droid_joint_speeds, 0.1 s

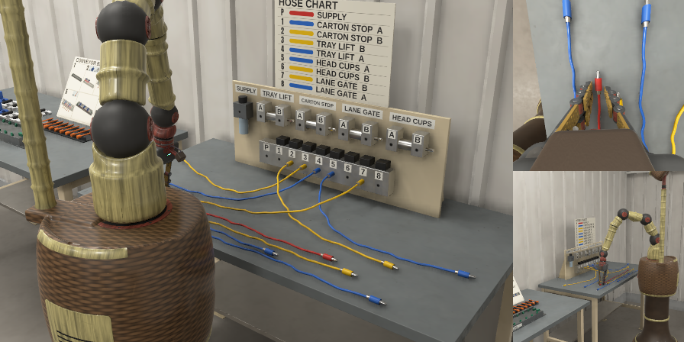R joints -23 29 37 92 27 17 -78, 525 248 24, 4 16 -99, 97 -26 0, 25. Torso joints 341. Base. Camera -930 -726 805, 85 37 -38, 39 -92 -2

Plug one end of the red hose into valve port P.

[0.00, 0.00, 0.00, 0.00, 0.00, 0.00, 0.00, 1.00, 0.000, 0.000, 0.000, 0.00]
